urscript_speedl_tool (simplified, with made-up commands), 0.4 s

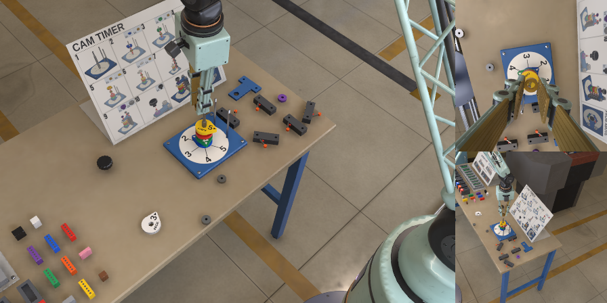R -27 868 797, -2 100 0, -44 -1 90, 24. Camera 1860, 4 80 59, 100 -5 0

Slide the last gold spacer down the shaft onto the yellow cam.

speedl(in_tool([-0.025, -0.006, 0.023, 0.00, 0.00, 0.00]), a=5)
rq_move(235)
